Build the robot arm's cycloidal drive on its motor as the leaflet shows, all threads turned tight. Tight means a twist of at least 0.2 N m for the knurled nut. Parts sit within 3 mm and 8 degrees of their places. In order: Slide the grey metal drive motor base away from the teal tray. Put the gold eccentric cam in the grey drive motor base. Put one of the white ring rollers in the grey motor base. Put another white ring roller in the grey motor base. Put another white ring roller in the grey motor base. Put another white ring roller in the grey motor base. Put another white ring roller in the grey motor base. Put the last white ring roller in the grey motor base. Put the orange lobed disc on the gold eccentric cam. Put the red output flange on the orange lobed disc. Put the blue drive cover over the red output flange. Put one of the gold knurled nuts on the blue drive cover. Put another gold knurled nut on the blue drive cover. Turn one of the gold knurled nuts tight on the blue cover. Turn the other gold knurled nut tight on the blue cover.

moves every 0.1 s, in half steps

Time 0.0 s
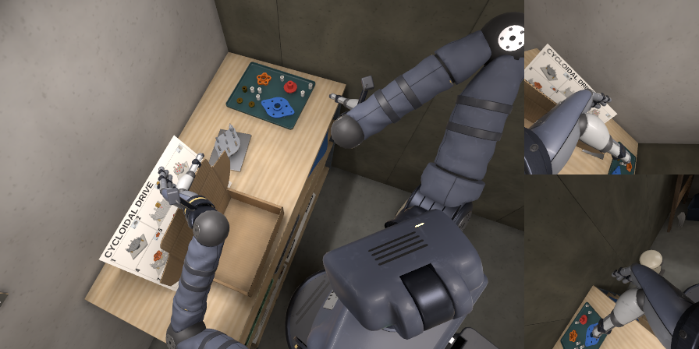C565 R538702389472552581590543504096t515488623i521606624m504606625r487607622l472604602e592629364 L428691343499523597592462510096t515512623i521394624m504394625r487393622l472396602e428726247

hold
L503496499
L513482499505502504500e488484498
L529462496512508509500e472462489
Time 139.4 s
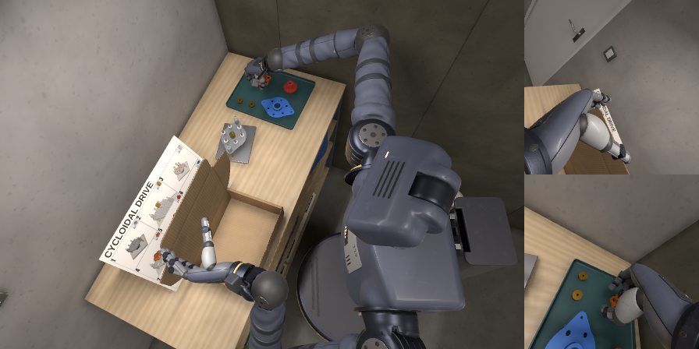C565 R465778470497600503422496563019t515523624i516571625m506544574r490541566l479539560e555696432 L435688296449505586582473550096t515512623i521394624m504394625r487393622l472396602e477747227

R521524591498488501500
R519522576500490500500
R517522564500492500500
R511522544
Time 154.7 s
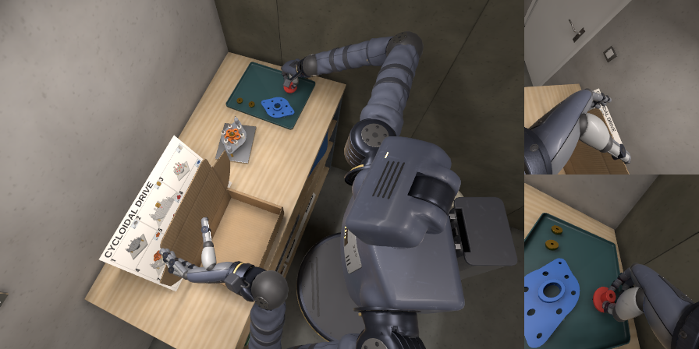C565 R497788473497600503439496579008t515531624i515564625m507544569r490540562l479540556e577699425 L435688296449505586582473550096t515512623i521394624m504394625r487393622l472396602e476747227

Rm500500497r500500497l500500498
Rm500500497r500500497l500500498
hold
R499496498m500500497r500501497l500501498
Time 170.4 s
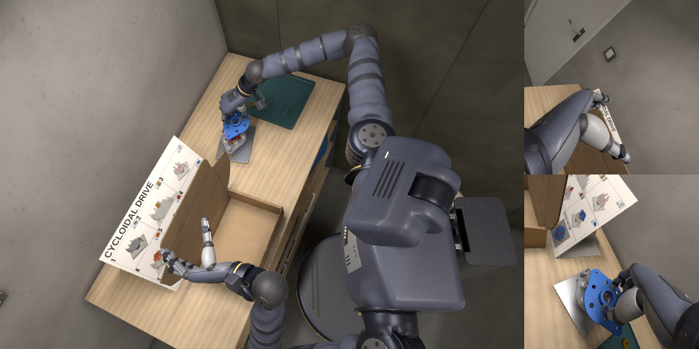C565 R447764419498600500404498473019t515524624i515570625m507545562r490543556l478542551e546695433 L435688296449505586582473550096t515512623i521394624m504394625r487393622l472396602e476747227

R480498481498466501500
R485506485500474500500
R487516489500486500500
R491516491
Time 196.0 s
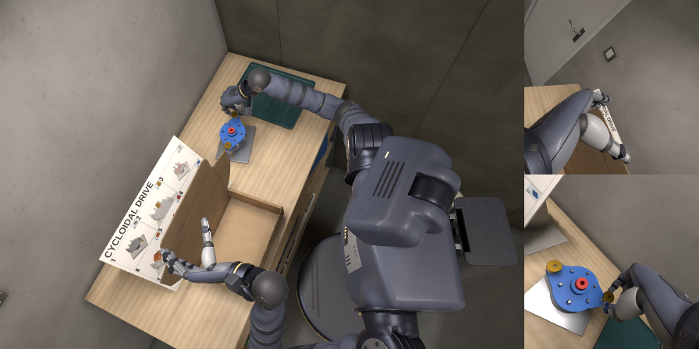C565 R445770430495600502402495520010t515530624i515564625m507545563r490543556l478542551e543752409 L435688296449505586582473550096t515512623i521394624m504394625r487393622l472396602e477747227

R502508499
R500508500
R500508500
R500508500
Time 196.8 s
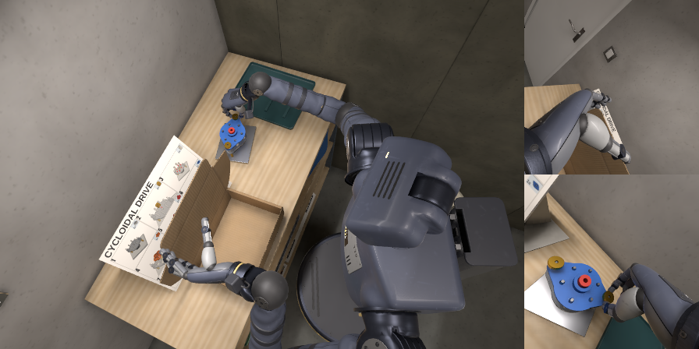C565 R445773430495600503402495520010t515530624i515564625m507545563r490543556l478542551e544753408 L436688296449505586582473550096t515512623i521394624m504394625r487393622l472396602e477747227

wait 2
Rt501507498i501493498
Rt500501500i500500501
Rt500498500i500502500
Rt500497500i500503500
R500502500t500496500i500503499
Rt500495500i500505500m500500502r500499502l500499501
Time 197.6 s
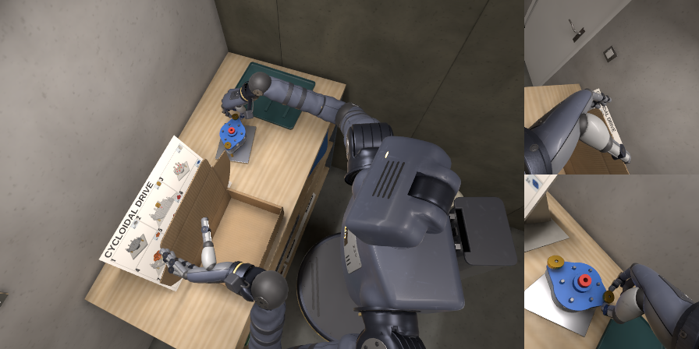C565 R445773430495600503402495520016t515526624i515567625m507545563r490543556l478542551e544753408 L435688296449505586582473550096t515512623i521394624m504394625r487393622l472396602e477747227

Rt500497500m500499507r500496504l501497503
Rm500498508r500499505l500499504
Rm499499507r500499503l500499503
Rm499500505r500501505l500499506
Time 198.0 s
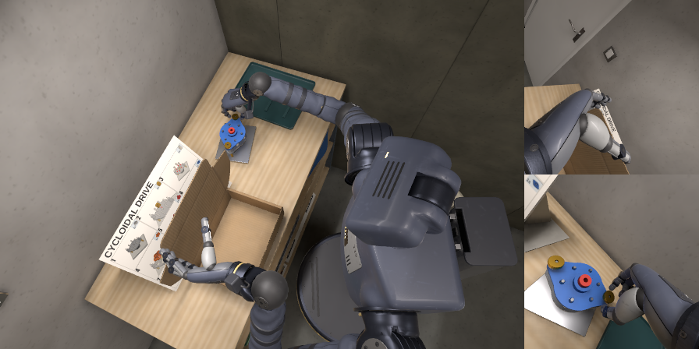C565 R445773430495600503402495520019t515524624i515571626m506543571r490541561l478540555e544753408 L435688296449505586582473550096t515512623i521394624m504394625r487393622l472396602e477747227

R500498491499500498500m500500502
R500496475495500491500m500500502
R505496472495500491500m500500502r500500502
R516498480
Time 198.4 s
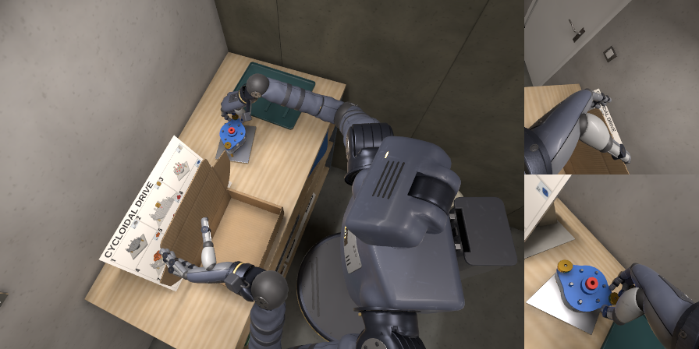C565 R446773425500600501402499520019t515523624i515571626m506543574r490541565l478539559e543753408 L435688296449505586582473550096t515512623i521394624m504394625r487393622l472396602e477747227

R521500497499500498500r500499501
R512498518r500499501
R502500529
R501500531500500500500i499498499
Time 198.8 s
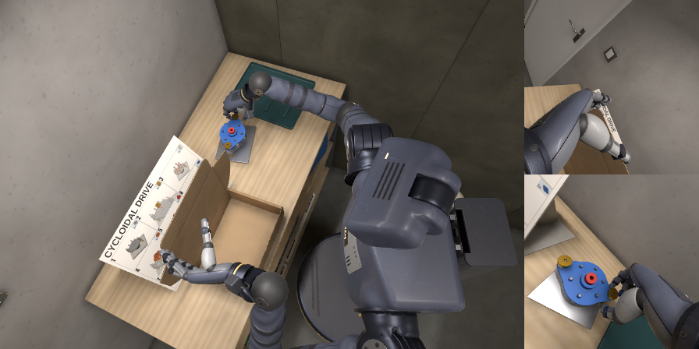C565 R448773427500600500402500519021t515523624i516574626m506543574r490540566l478539559e544752409 L435688296449505586582473550096t515512623i521394624m504394625r487393622l472396602e477747227

R508500527i499495499
R517500523i499493499
R520500519i499492499
R519500517i500491498
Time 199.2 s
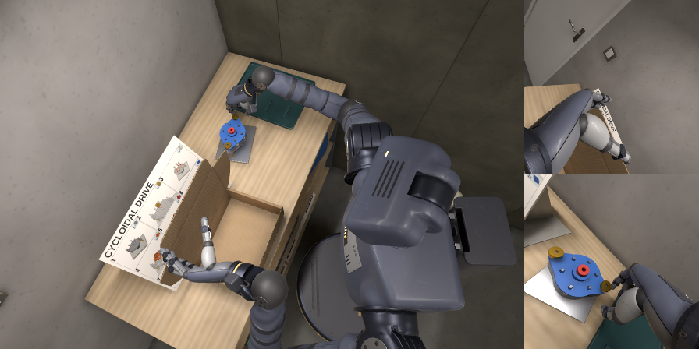C565 R451773433500600500402500519019t515523624i514572626m506543574r490540566l478539559e546751410 L435688296449505586582473550096t515512623i521394624m504394625r487393622l472396602e477747227

R493500516i501492498
R449500515i501496499e448492509
R437500503i500501501
R464500481i500503501
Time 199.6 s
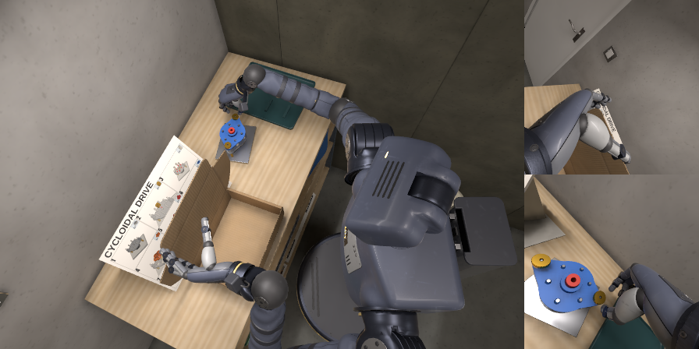C565 R442773434500600500402500519018t515523624i515568625m506543574r490540566l478539559e539750411 L435688296449506586582473550096t515512623i521394624m504394625r487393622l472396602e476747227

R491498471
R500496470
R494498473t506502500
R486500478t507504500
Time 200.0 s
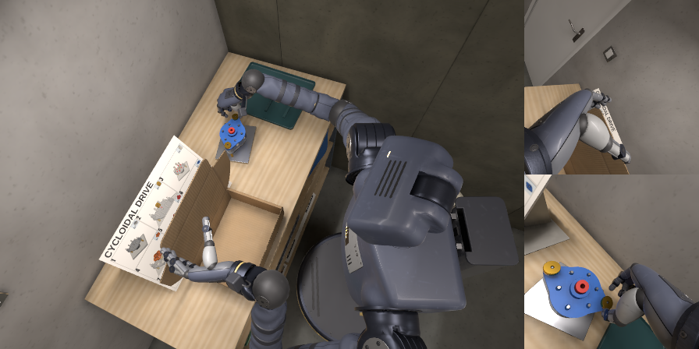C565 R442773430500600500402500519023t510518625i515570625m506543574r490540566l478539559e538751410 L436688297449505586582473550096t515512623i521394624m504394625r487393622l472396602e476747227

R479500479t508507500
R478500478t506510499
R506500483t503512499
R552500487t500505499
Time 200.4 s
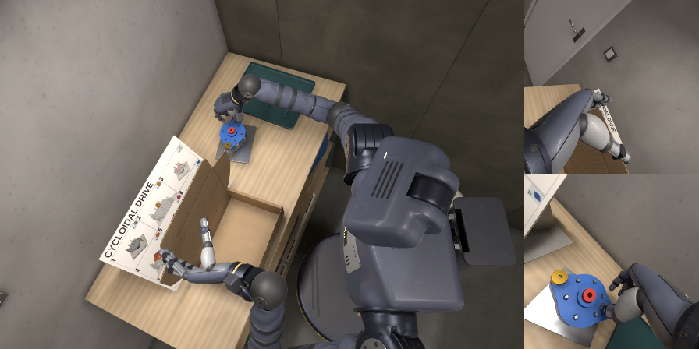C565 R441773425500600500402500519016t518526624i515570625m506543574r490540566l478539559e537752409 L435688296449506586582473550096t515512623i521394624m504394625r487393622l472396602e477747227

R566500500t498499500
R538500515t497495500
R508500527
R501500531t498498500
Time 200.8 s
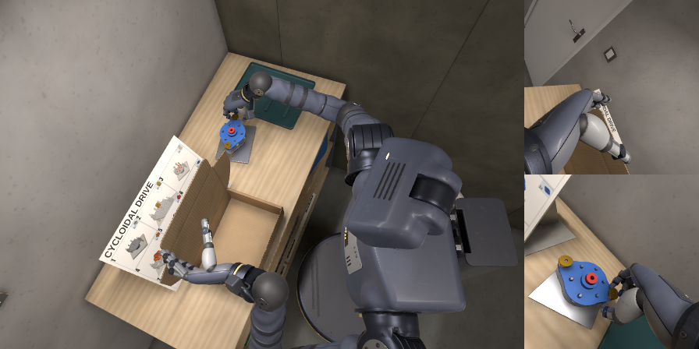C565 R447773428499600500402499519021t515523624i516574626m506543574r490540566l478539559e544752409 L435688295449505586582473550096t515512623i521394624m504394625r487393622l472396602e477747227

R508502527
R518500524i499494499 L505498504
R521498521i499492499
R519500517i500491499
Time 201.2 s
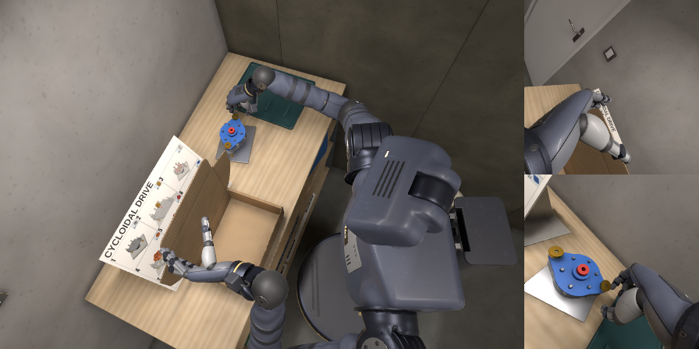C565 R451773433500600500402500519020t515523624i514572625m506543574r490540566l478539559e546751410 L436688297449505586582473550096t515512623i521394624m504394625r487393622l472396602e476747227

R490500515i500493499
R446500514i500498500
R436500501i500501500
R465500483i500502500
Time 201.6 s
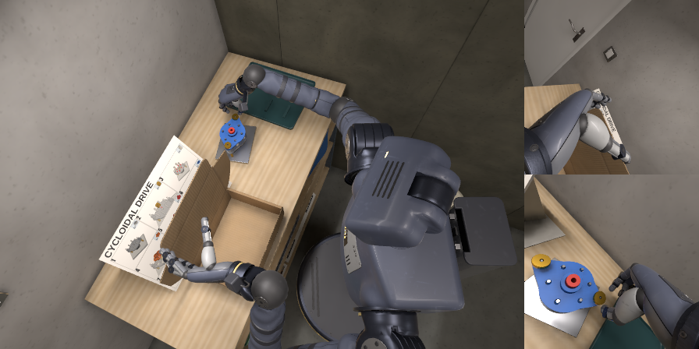C565 R442773434500600500402500519018t515523624i515569625m506543574r490540566l478539559e539750411 L435688297449506586582473550096t515512623i521394624m504394625r487393622l472396602e476747227

R493498472i500502500
R500498470
R493498474t505502501
R486498478t507504500
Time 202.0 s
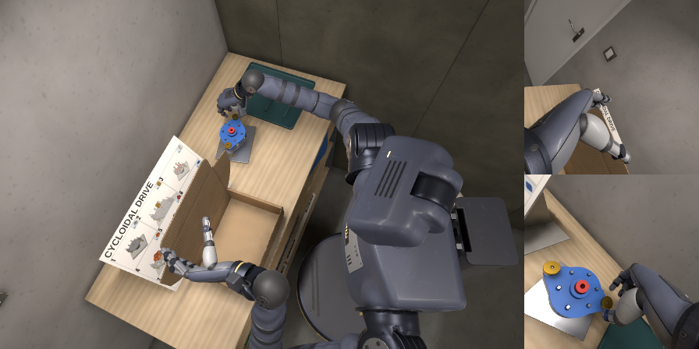C565 R442773429500600500402500519025t511517625i515570625m506543574r490540566l478539559e539751410 L436688297449505586582473550096t515512623i521394624m504394625r487393622l472396602e476747227

R481500478t508507500
R479500479t507510499
R506500483t503512499
R552500487t500506499
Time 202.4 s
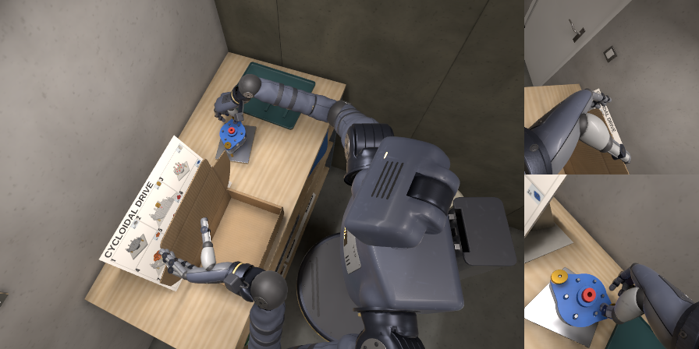C565 R441773425500600500402500519016t518526624i515570625m506543574r490540566l478539559e537751409 L435688296449505586582473550096t515512623i521394624m504394625r487393622l472396602e477747227

R564500499t497499500
R536500516
R508500523
Rt499498500
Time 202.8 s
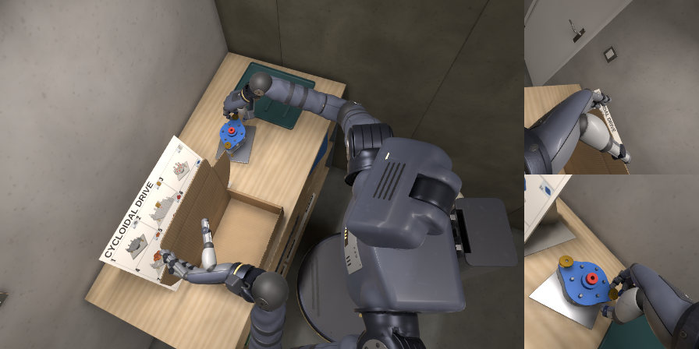C565 R447773427499600500402500519019t516524624i516574625m506543574r490540566l478539559e545752409 L435688296449505586582473550096t515512623i521394624m504394625r487393622l472396602e477747227

R500500512i499495500
R505500509
Ri500494500
R501500502i500492499
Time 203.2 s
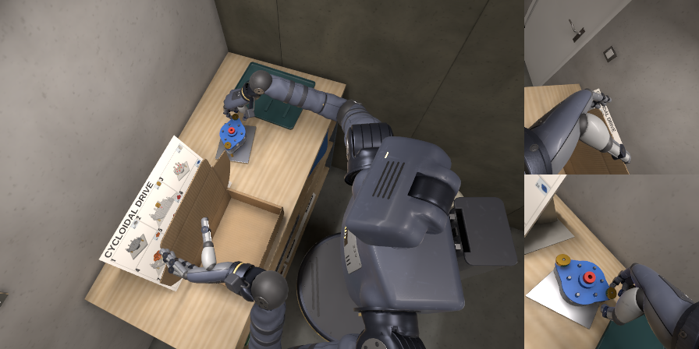C565 R448773428499600500402499519021t515524624i515576626m506543574r490540566l478539559e545752410 L435688296449505586582473550096t515512623i521394624m504394625r487393622l472396602e477747227

Ri500490498
R502502503i500489498
R506502510
R510500517i501489498
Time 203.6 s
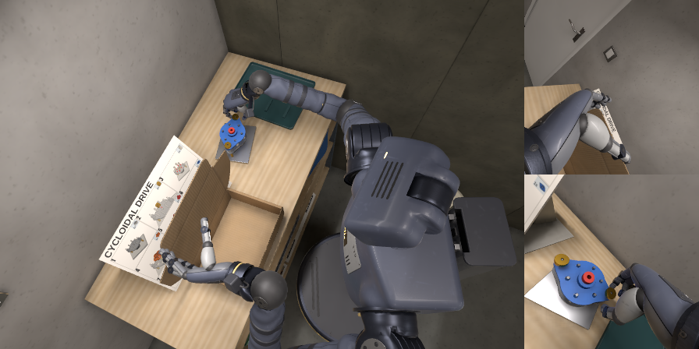C565 R447773429499600500402499519021t515524624i515574626m506543574r490540566l478539559e545751410 L435688296449505586582473550096t515512623i521394624m504394625r487393622l472396602e476747227

R515500519
R520500519i501487498
R521500518
R513500516i501487498
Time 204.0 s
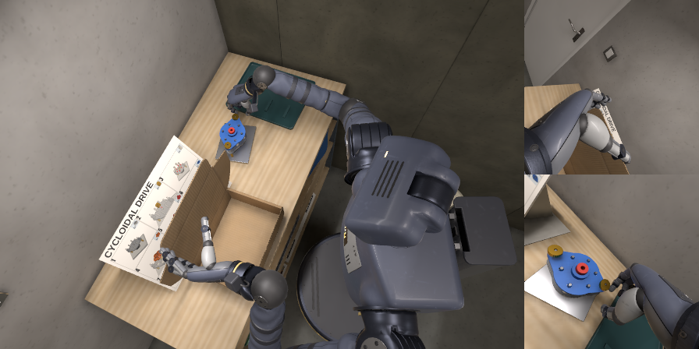C565 R451773433500600500402500519016t515524624i515564624m506543574r490540566l478539559e547751410 L436688297450505586582473550096t515512623i521394624m504394625r487393622l472396602e476747227

R471500514
R434500509i500504501
R446500493i500508501 L496502500
R479500475i500508501
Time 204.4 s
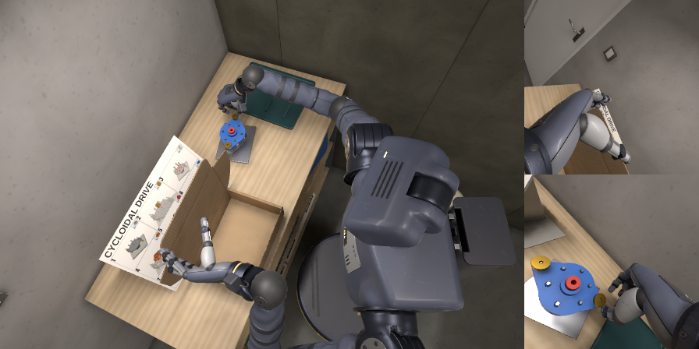C565 R442773434500600500402500519018t513522624i516567625m506543574r490540566l478539559e539749412 L435688297449506586582473550096t515512623i521394624m504394625r487393622l472396602e476747227

R500498470i499505501
R498498471
R489500476t506503500
R481500478t507505500
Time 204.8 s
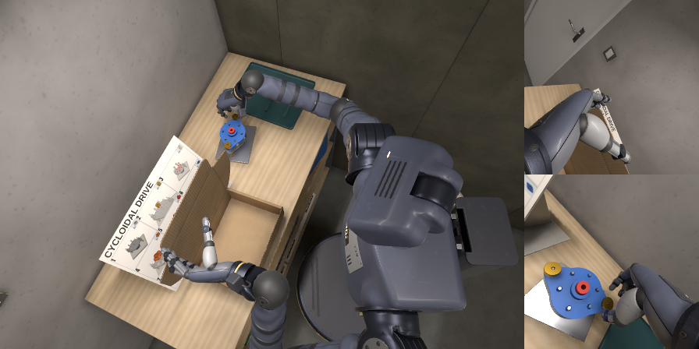C565 R441773429500600500402500519026t512516625i515570626m506543574r490540566l478539559e539750411 L436688296449505586582473550096t515512623i521394624m504394625r487393622l472396602e477747227

R478500478t507508500
R488500479t505512499
R529500486t502510499
R566500491t499502500e559514490
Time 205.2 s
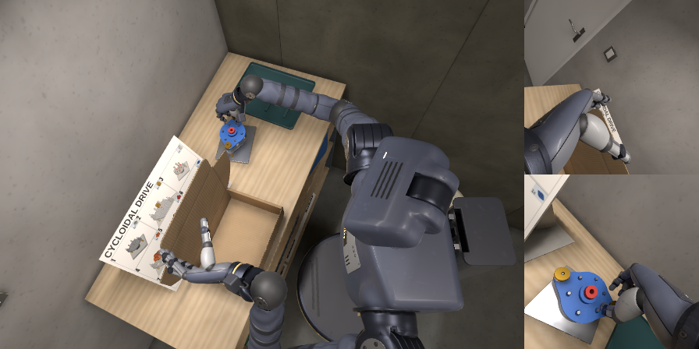C565 R443773425500600500402500519014t518528624i515570626m506543574r490540566l478539559e539751410 L435688296449506586582473550096t515512623i521394624m504394625r487393622l472396602e477747227

R555498508t497498500
R521500525t497496501
R500500530t498497500
R503500530i499496499
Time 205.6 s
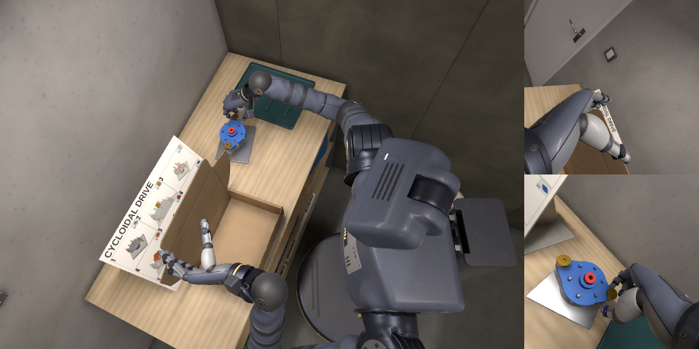C565 R447773428500600500402500519020t515524625i515575626m506543574r490540566l478539559e545752410 L435688296449505586582473550096t515512623i521394624m504394625r487393622l472396602e476747227

R514502526
R521500521i500493499
R521500518i500492498 L504498500
R509500516i501490498 L501500497
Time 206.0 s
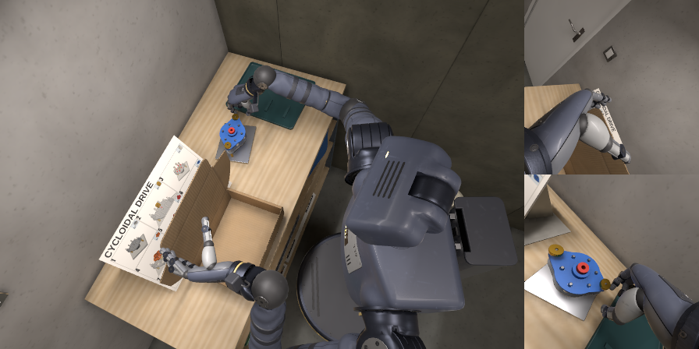C565 R451773433500600500402500519018t515523624i515570625m506543574r490540566l478539559e547751410 L436688297449505586582473550096t515512623i521394624m504394625r487393622l472396602e476747227

R468500513
R434500509i500500501
R448500492i500503501
R480500477
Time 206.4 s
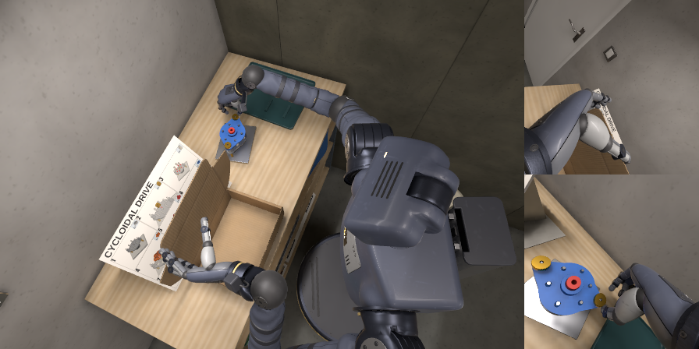C565 R442773434500600500402500519019t513522624i515569625m506543574r490540566l478539559e539749412 L435688297449506586582473550096t515512623i521394624m504394625r487393622l472396602e476748227

R498498471
R498498471t504502500
R489498476t506503500
R481500478t507505500
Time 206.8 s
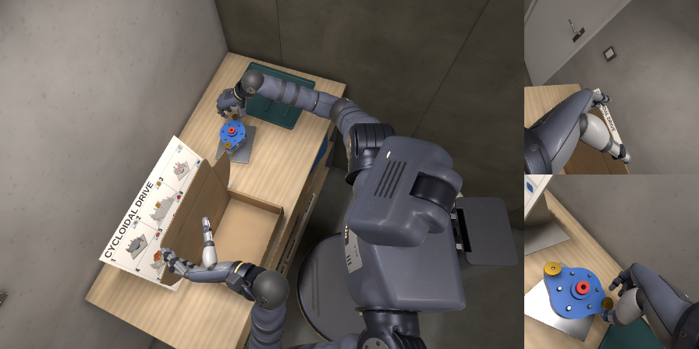C565 R441773429500600500402500519026t512516625i515570625m506543574r490540566l478539559e539750411 L436688296449505586582473550096t515512623i521394624m504394625r487393622l472396602e476748227

R478500478t507508499
R488500479t505512499
R529500486t502510499
R566500491t499502500
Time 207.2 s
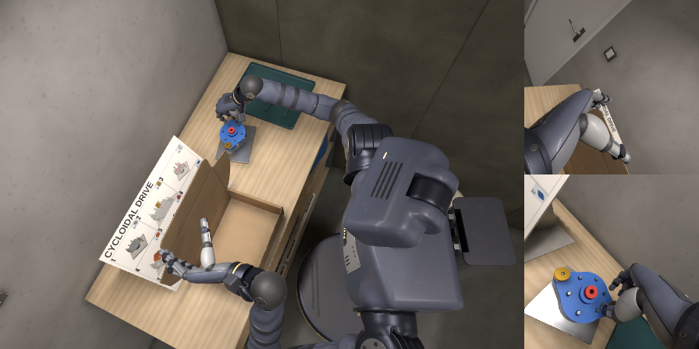C565 R441773425500600500402500519016t518526624i515570625m506543574r490540566l478539559e539751410 L435688296449506586582473550096t515512623i521394624m504394625r487393622l472396602e476748227

R555498508t497498500
R521500525
R502500529t498497500
R503502530
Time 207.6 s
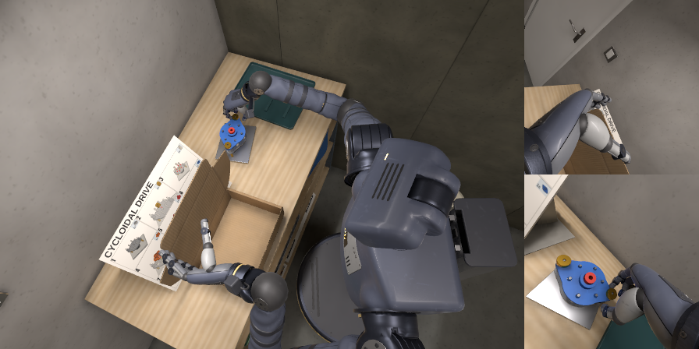C565 R447773428499600500402499519020t515524624i516574626m506543574r490540566l478539559e545751410 L435688295449505586582473550096t515512623i521394624m504394625r487393622l472396602e477748227

R514502526i499495499
R521500522i499494499
R521500518i499492499
R509500516i500490499
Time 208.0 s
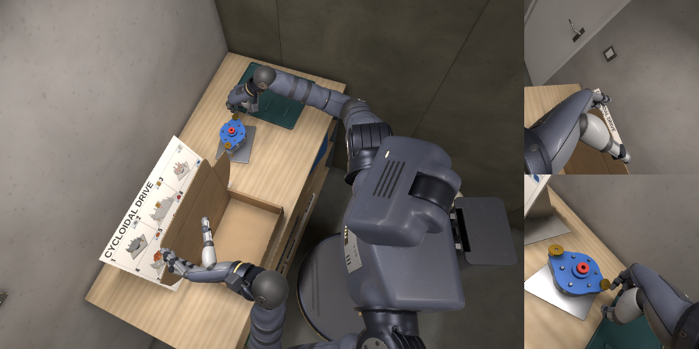C565 R451773433500600500402500519019t515524624i514572625m506543574r490540566l478539559e548750411 L436688297449505586582473550096t515512623i521394624m504394625r487393622l472396602e476748227

R468500513
R433500512i501500500
R446498509i500503500
R479498503
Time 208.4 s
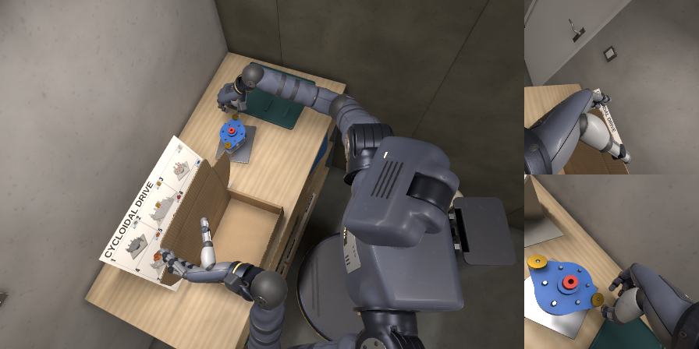C565 R441773436500600500402500519018t515524624i515569625m506543574r490540566l478539559e539748413 L435688296449506586582473550096t515512623i521394624m504394625r487393622l472396602e476748227

hold
hold
hold
hold
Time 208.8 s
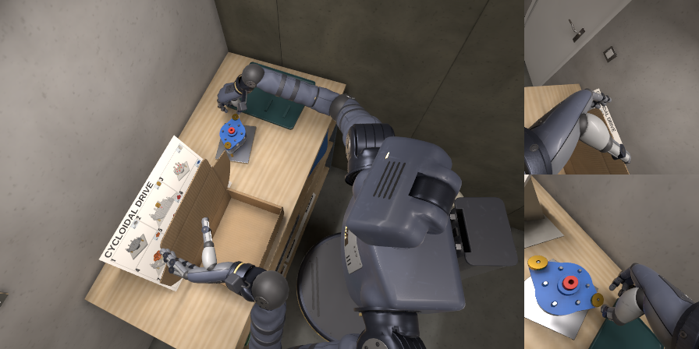C565 R442773435500600500402500519018t515524624i515570625m506543574r490540566l478539559e539748413 L436688296449505586582473550096t515512623i521394624m504394625r487393622l472396602e476748227

R498504501
R499502498
hold
hold
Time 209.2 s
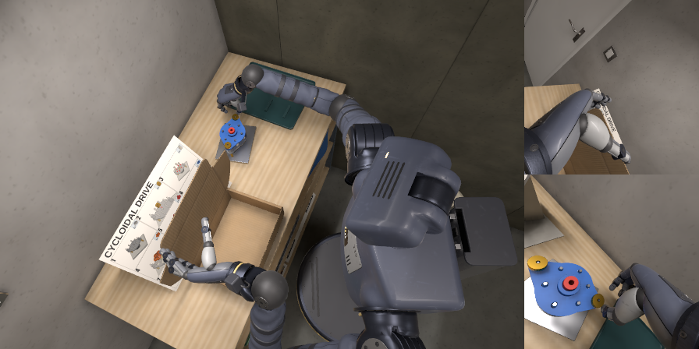C565 R441773435500600500402500519019t515523624i515570625m506543574r490540566l478539559e539748413 L435688296449505586582473550096t515512623i521394624m504394625r487393622l472396602e476748227

R500500500
hold
R501500493
R504500477
R501500470
R497500470t503500501
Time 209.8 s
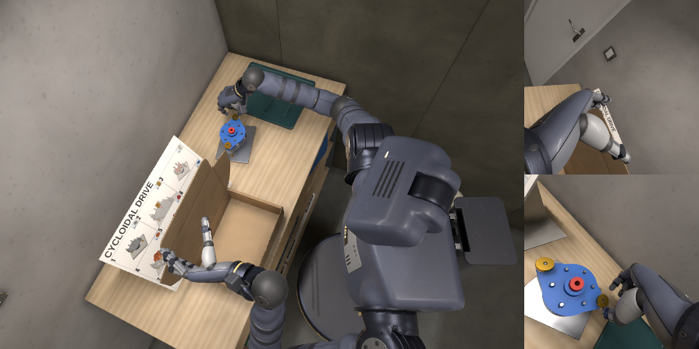C565 R442773432500600500402500519020t511522624i515570625m506543574r490540566l478539559e540749412 L436688297449505586582473550096t515512623i521394624m504394625r487393622l472396602e476748227

R491500475t506502501
R484498479
R479498479t507508500
R479500479t506511499
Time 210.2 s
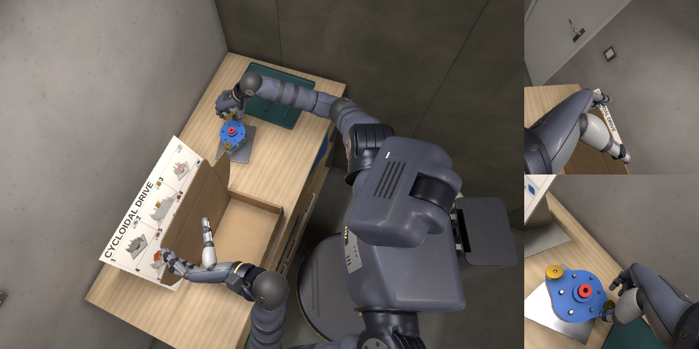C565 R440773427500600500402500519026t516516626i515570625m506543574r490540566l478539559e538750411 L436688296449505586582473550096t515512623i521394624m504394625r487393622l472396602e476748227

R506500483t503512498
R551500485t500505499
R564500499t498499500
R537500518t497493501
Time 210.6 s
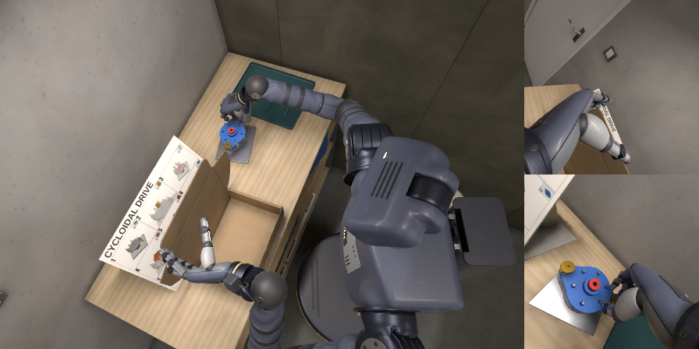C565 R447773425500600500402500519014t517528624i515570625m506543574r490540566l478539559e545751410 L435688296449505586582473550096t515512623i521394624m504394625r487393622l472396602e476748227

R508500527
R500500530
R508500527i499495500
R517500523
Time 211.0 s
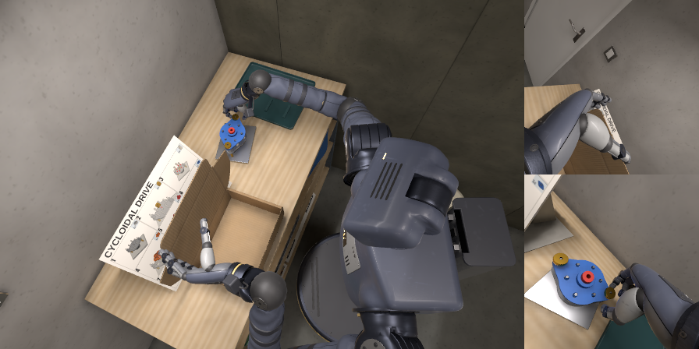C565 R448773430500600500402500519021t515523624i515575626m506543574r490540566l478539559e546750411 L435688296449506586582473550096t515512623i521394624m504394625r487393622l472396602e476748227

R522500520i500493500
R519500517i501491499
R490500515i501492499
R446500514
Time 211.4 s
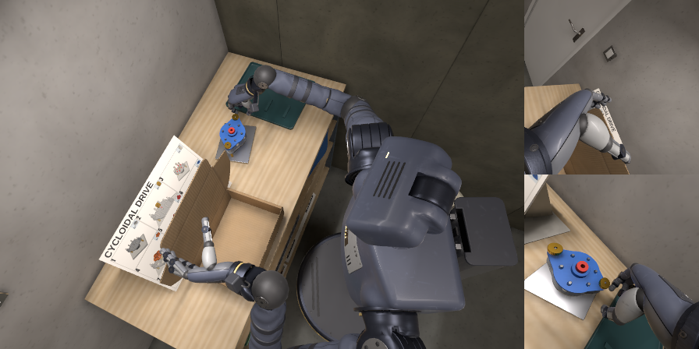C565 R451773433500600500402500519018t515523624i515569625m506543574r490540566l478539559e547749412 L436688296450505586582473550096t515512623i521394624m504394625r487393622l472396602e476748227

R436500501i500501500
R465500483i500503500
R492498473
R500498470
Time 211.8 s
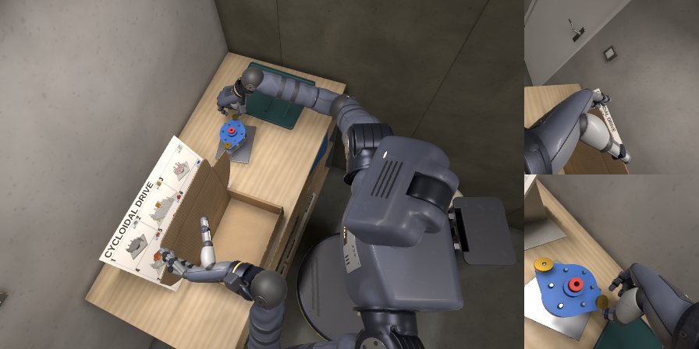C565 R442774432500600500402500519020t510521624i515569625m506543574r490540566l478539559e540748413 L435688297449506586582473550096t515512623i521394624m504394625r487393622l472396602e476748227

R494498473t506503500
R485500476t507505500
R478500478t508507500
R479498479t507510499
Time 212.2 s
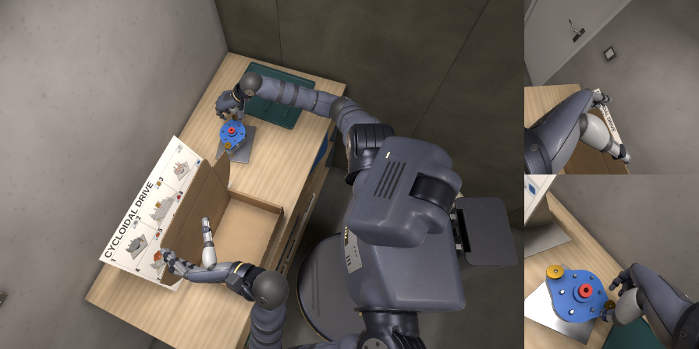C565 R440773427500600500402500519025t516517625i515570625m506543574r490540566l478539559e538749412 L436688296449505586582473550096t515512623i521394624m504394625r487393622l472396602e476748227

R506500483t503511499
R552500487t500504499e549512489
R564500499t497499500
R537500518t497493501
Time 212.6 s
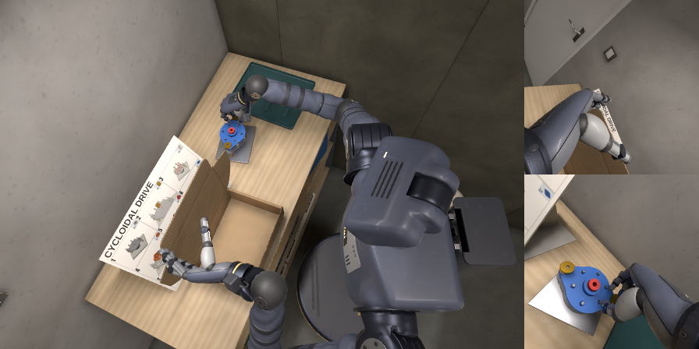C565 R446773425500600500402500519014t518528623i515570625m506543574r490540566l478539559e545751410 L435688296449505586582473550096t515512623i521394624m504394625r487393622l472396602e477747227

R510500526t497495501
R502502529i499499500
R508502527
R518500524i499495499
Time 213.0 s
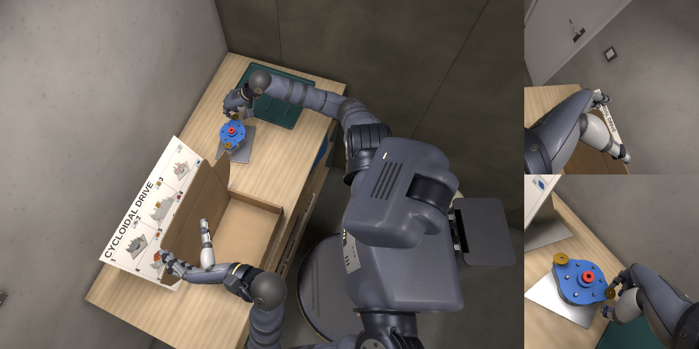C565 R448774430500600500402500519021t515523624i515575626m506543574r490540566l478539559e546750411 L435688296449506586582473550096t515512623i521394624m504394625r487393622l472396602e477747226

R521498521i499493499
R517500518i500491499
R490500515i500492499
R448500513i500496500
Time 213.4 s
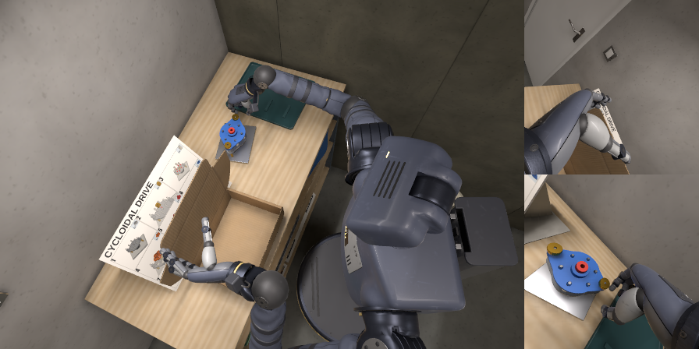C565 R450773434500600500402500519018t515523624i515569625m506543574r490540566l478539559e547749412 L436688296449505586582473550096t515512623i521394624m504394625r487393622l472396602e477747227

R437500503i500501500
R465500483
R492498470i500502500
R500496470t503501500
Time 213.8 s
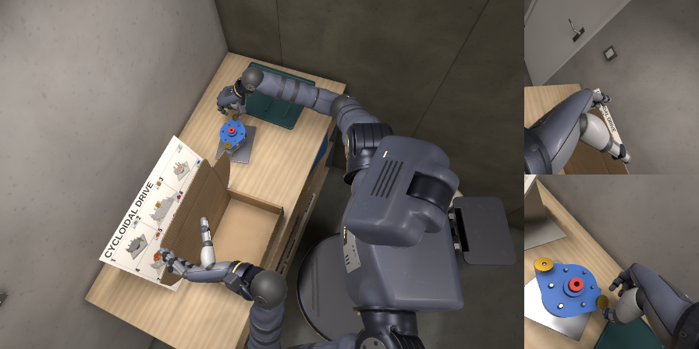C565 R442774433500600500402500519020t511522624i515569625m506543574r490540566l478539559e540748413 L435688297449506586582473550096t515512623i521394624m504394625r487393622l472396602e477747227

R493498474t506502500
R485500476t508504500
R478500478t508507499i500501500
R479498479t507511499
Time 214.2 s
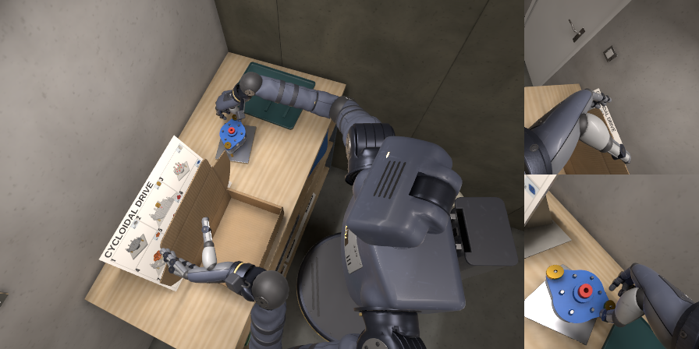C565 R440773427500600500402500519025t516516625i515570625m506543574r490540566l478539559e538749412 L436688296449505586582473550096t515512623i521394624m504394625r487393622l472396602e477747227

R488498486t503512499
R496500493t500504500
Rt497499500
Rt497497500
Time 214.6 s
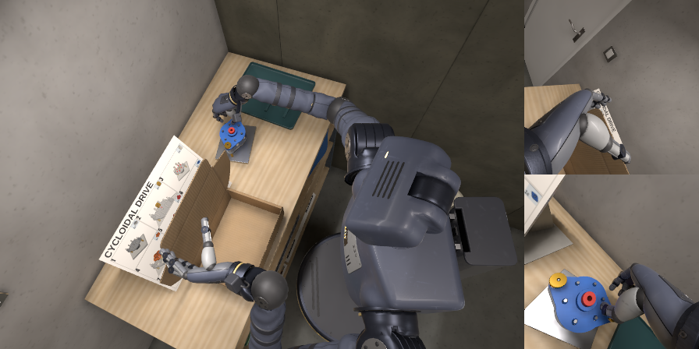C565 R438773425500600500402500519016t518526624i515570625m506543574r490540566l478539559e537749411 L435688296449505586582473550096t515512623i521394624m504394625r487393622l472396602e477747227

Rt497497500
hold
hold
R503498501
hold
